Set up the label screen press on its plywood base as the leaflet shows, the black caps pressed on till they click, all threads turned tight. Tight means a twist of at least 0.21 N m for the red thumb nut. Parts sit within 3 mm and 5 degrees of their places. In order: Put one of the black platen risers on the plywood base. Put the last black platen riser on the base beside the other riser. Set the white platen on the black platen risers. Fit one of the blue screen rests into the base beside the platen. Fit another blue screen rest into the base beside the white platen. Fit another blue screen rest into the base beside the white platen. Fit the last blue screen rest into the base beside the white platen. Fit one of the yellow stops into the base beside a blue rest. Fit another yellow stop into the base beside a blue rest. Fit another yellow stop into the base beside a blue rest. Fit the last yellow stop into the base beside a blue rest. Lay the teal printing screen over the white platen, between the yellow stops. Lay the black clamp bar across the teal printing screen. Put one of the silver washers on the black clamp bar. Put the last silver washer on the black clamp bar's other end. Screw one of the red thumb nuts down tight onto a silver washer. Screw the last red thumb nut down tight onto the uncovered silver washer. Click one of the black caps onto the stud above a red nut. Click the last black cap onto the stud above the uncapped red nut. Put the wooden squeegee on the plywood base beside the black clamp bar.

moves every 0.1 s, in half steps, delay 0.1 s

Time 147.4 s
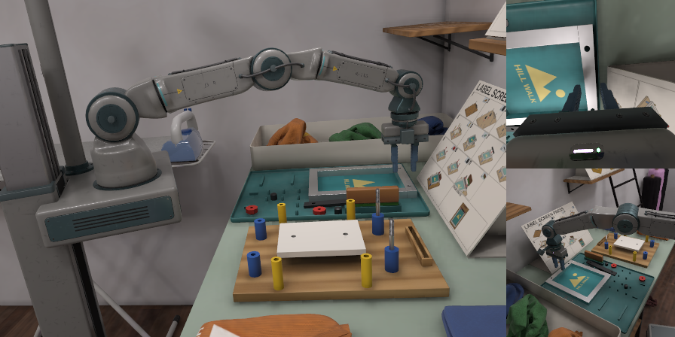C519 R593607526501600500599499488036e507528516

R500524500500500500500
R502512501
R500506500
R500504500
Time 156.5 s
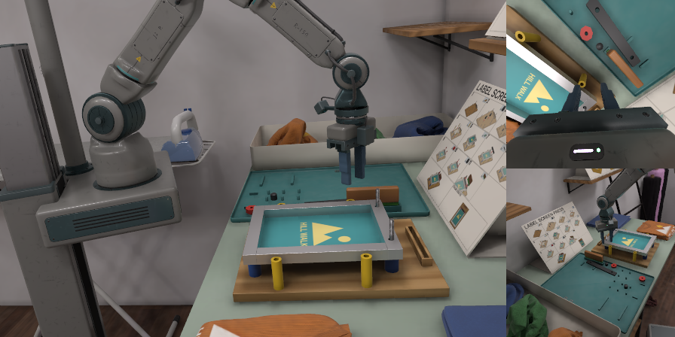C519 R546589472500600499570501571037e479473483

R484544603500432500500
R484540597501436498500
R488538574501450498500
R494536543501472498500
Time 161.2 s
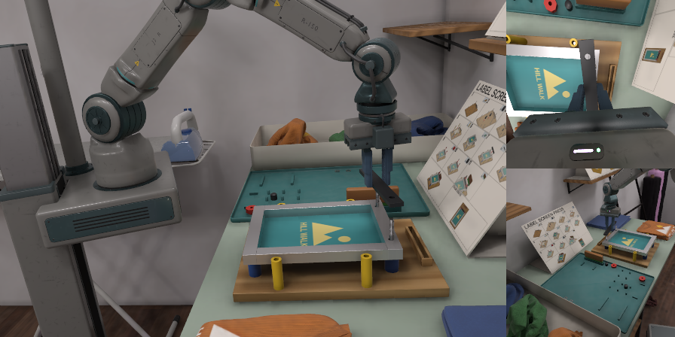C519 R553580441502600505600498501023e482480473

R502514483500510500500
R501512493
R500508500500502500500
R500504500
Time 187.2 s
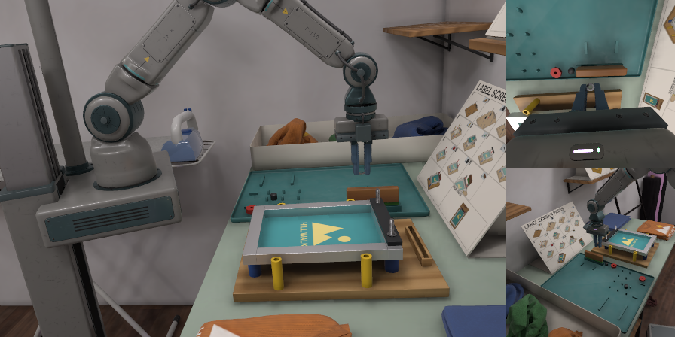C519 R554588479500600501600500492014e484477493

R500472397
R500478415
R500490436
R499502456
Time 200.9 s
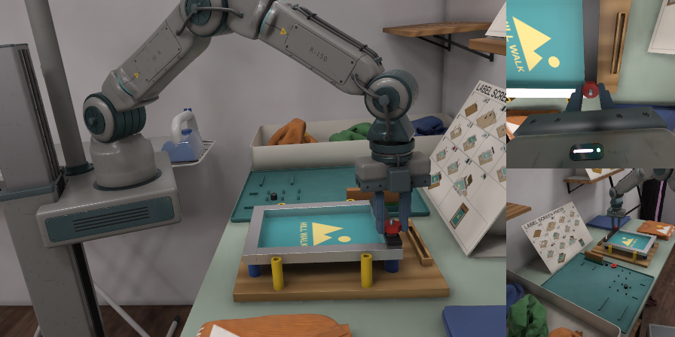C519 R551591416501600500600499490028e484492458

R499504504502606501500e514502520
R499506504502606501500
R499506504502606501500
R499506504502606501500
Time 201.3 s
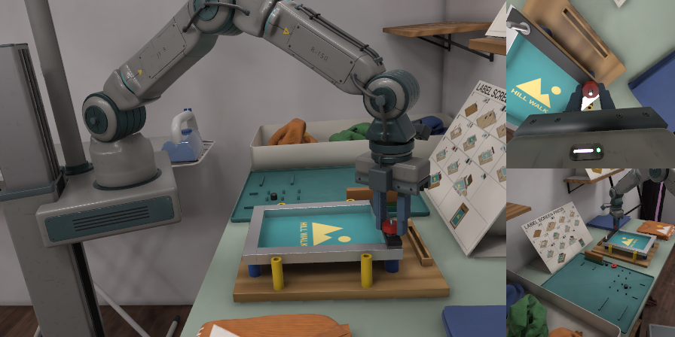C519 R551591416501600500562499421028e487492463

R499506504502606501500
R499506504502606501500
R499506504502602501500
R499506504502582501500
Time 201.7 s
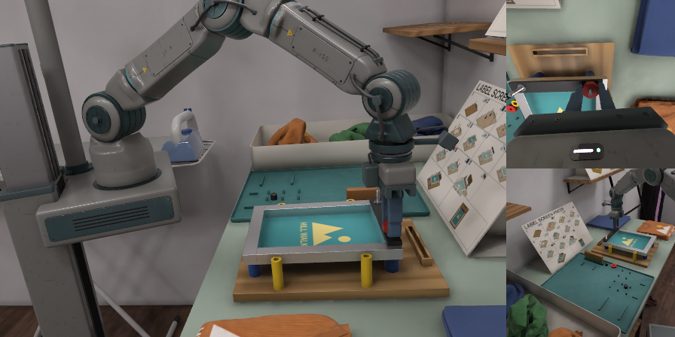C519 R551591416501600499487500401028e491493469

R499506504502560501500
R499506504502548501500e514514518
R496508505503546503500e526528537
R499506504502536501500e533536548
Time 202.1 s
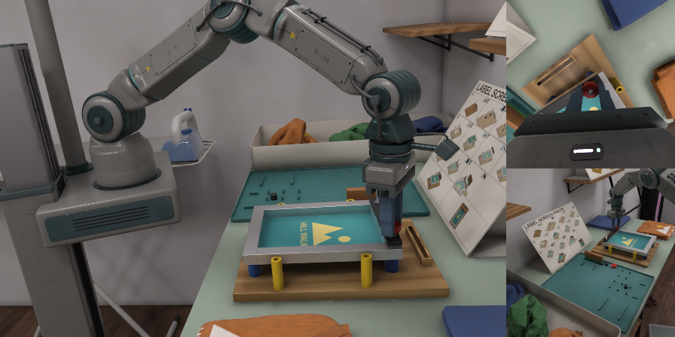C519 R551591416501600499440500420028e493495473

R499506504502518501500
hold
hold
R499506504502498501511
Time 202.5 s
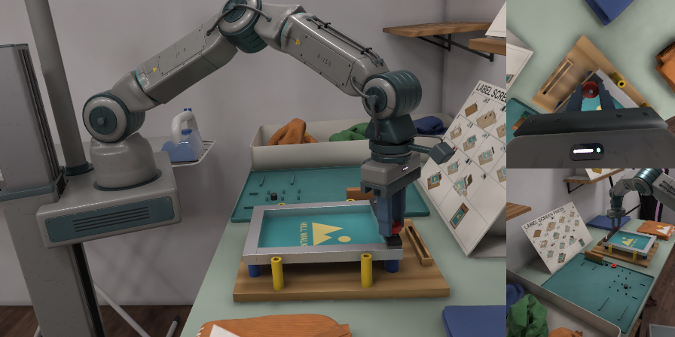C519 R551591416501600499427500432028e497500479

hold
hold
hold
R500500500501494498500
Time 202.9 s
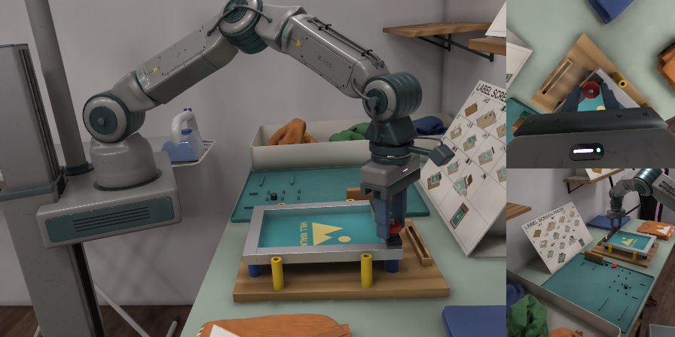C519 R551592417500600500427500431039e498500479

R500500500501458498500
R500500500500416500500
R500498500500394500500
R500500500500390500500
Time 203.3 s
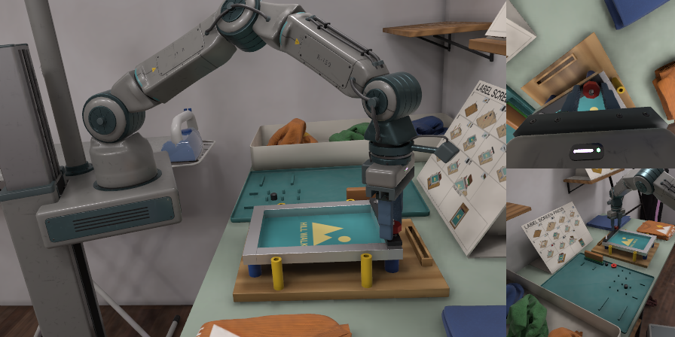C519 R551592417500600500453500412039e496499477

R500500500500390497500
R500500500501390498500
R498498499500388500500
R500498500500388500500
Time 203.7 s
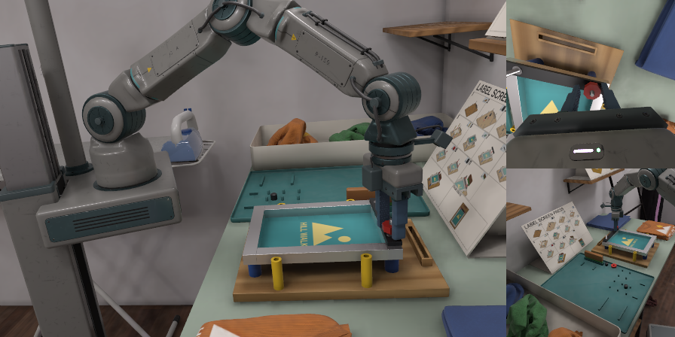C519 R551592417500600500533500406039e493496472

R499500502501390498500
R500500500501390498500
R500500500501390498500
R500498500500390500500
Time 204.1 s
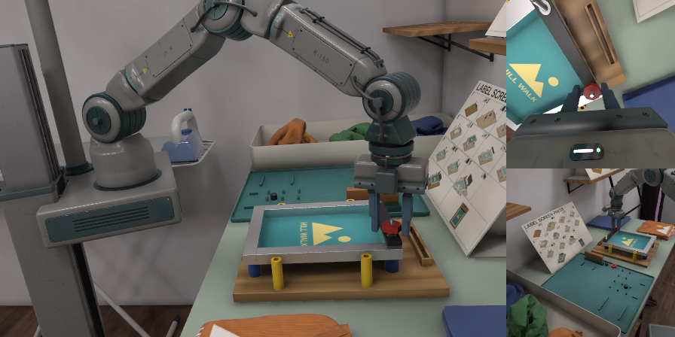C519 R551592417500600500593500462039e490494467

R498500499500390500500
R500500500501390498500
R500500500501390498500
R500500500500390500500
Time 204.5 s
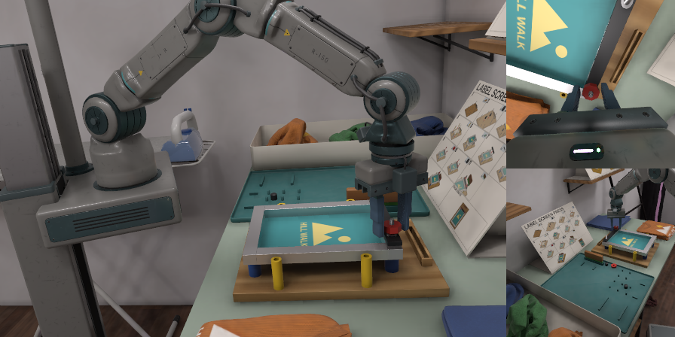C519 R551592417500600500590500543039e486492461

R500500500498390499500
R500500500501390498500
R498498499500390500500
R500500500500390500500
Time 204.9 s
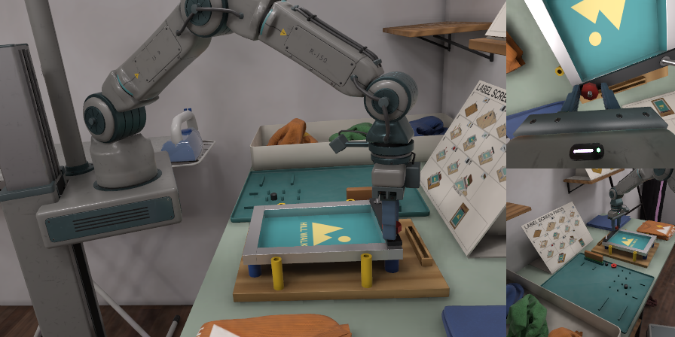C519 R551592417500600500528500596039e483492456

R502500501500388500500
R500500500500388500500
R498500499501390498500
R498500499501390498500
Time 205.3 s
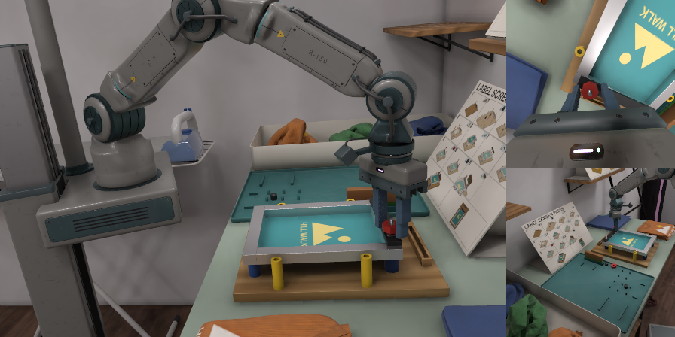C519 R551592417500600500447500585039e480493450

R500500500500390500500
R500500500500390500500
R500500500500390500500
R500500500500390500500
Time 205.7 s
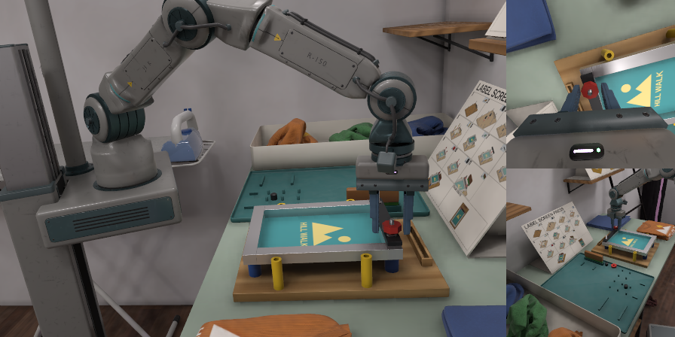C519 R551592417500600500402500518039e477495445

R500500500500390500500
R500498500501394498500
R500498500501432498500
R500500500500476500500
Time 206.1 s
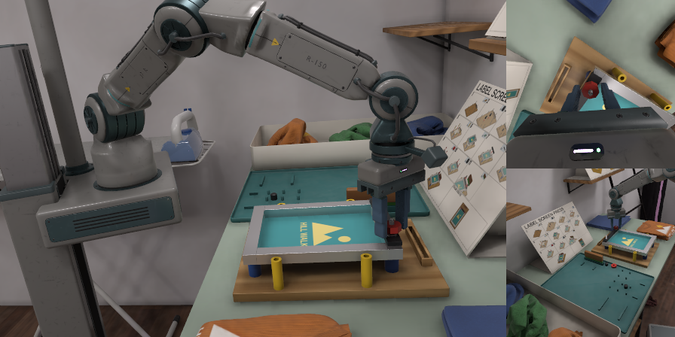C519 R551592417500600500420500440039e474497440

R502502501500496500500
R500500500500500500460
hold
hold
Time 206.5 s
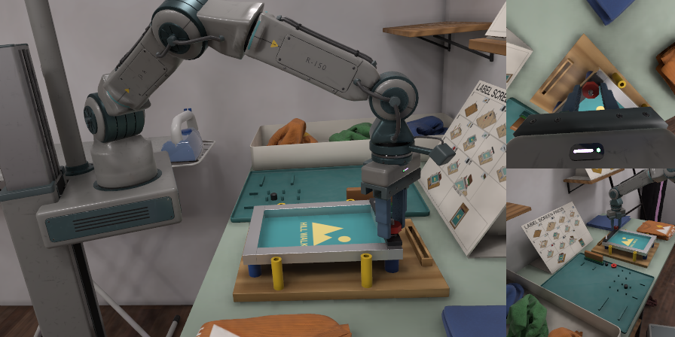C519 R551592417500600500427500431029e473497439

hold
R500500500500506500500
R499500502500542500500
R499500502500584500500e507490514
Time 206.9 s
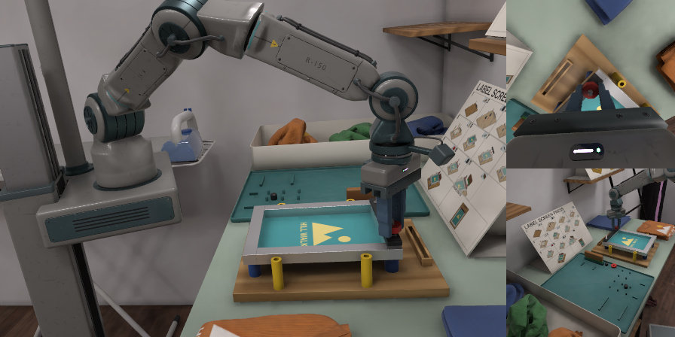C519 R551592417500600500423501436028e473497439

R499500502500606500500
R499500502500612500500
R499500502500612500500
R499500502499610502500
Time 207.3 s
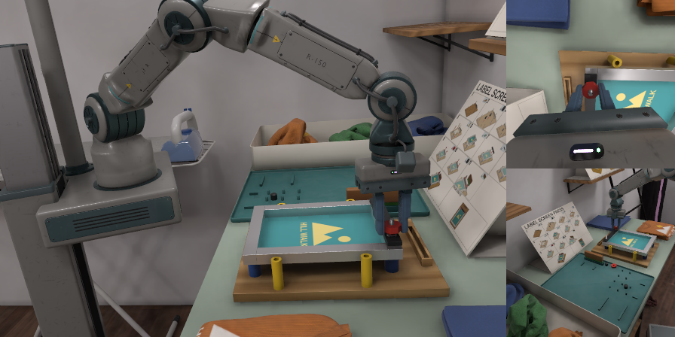C519 R551592417501600500400501509028e476495443

R499500502499610502500
R499500502500612500500
R497500503502612501500
R497500503502610501500
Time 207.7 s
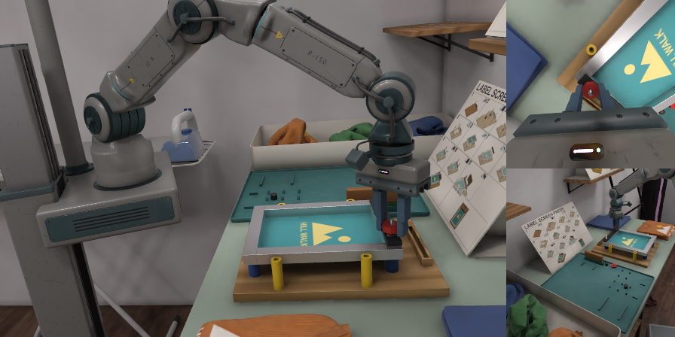C519 R551592417501600500440500580028e479493449

R497500503500610503500
R497500503502612501500
R497500503502612501500
R497502503502610501500
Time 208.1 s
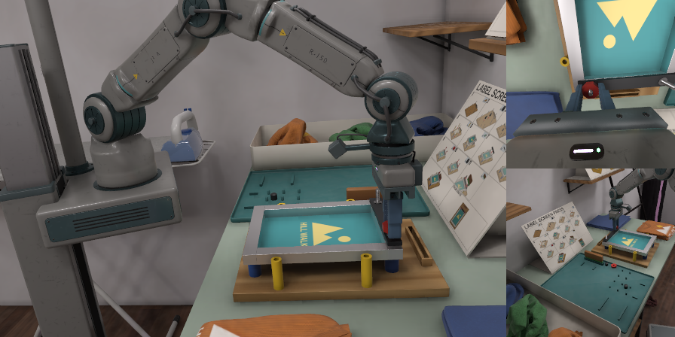C519 R551592417501600500520500598028e483492455

R496502505502610501500
R496502505502610501500
R496502505502610501500e514504520
R496502505502610501500
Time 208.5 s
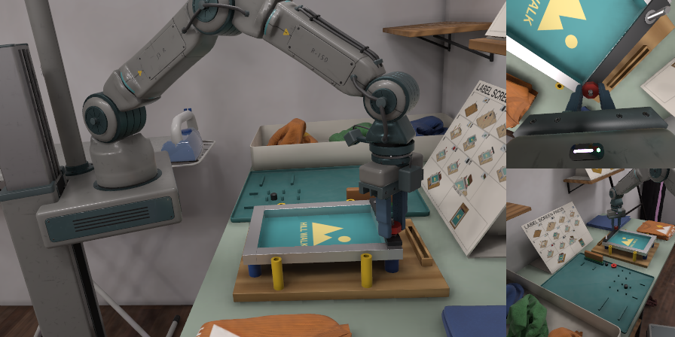C519 R551592416501600499586500552028e486492461

R498502506502612501500
R498502506502612501500
R498502506502610501500
R498502506502610501500
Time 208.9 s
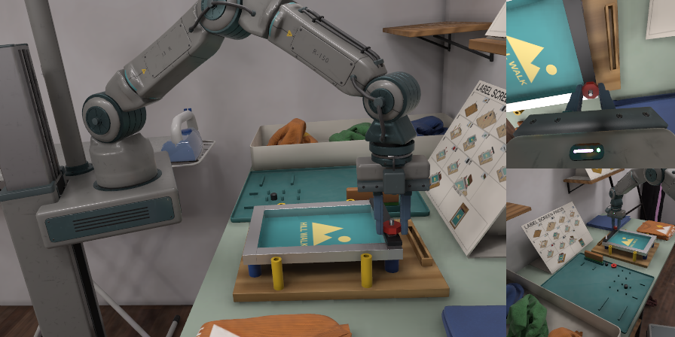C519 R551592416500600499596499470028e489493467

R498502506502610501500
R499502504502610501500
R499502504502612501500
R499502504502612501500
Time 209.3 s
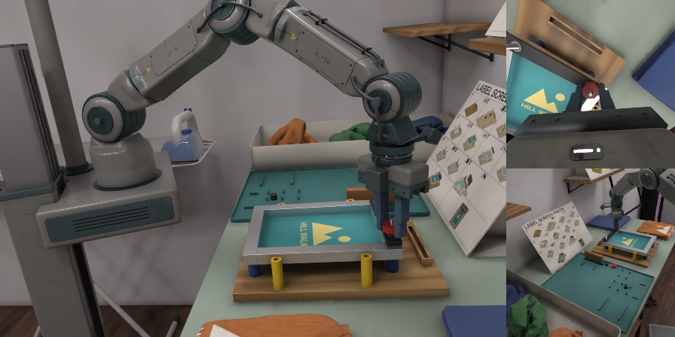C519 R551592416500600500542499409028e493496472

R499502504502610501500
R499502504502610501500
R499502504502610501500
R499502504502606501500
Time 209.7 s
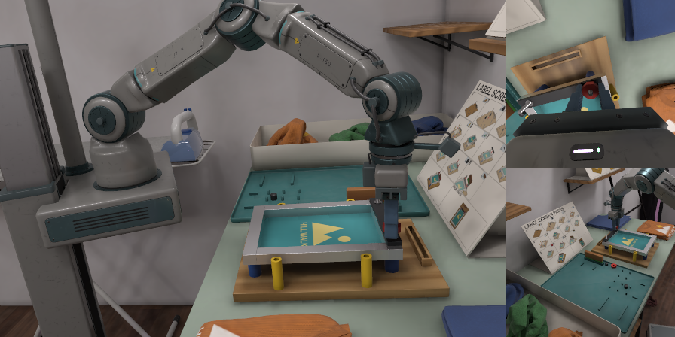C519 R551592416500600500461500408028e496499477

R499502504502568501500
R499502504502526501500
hold
hold
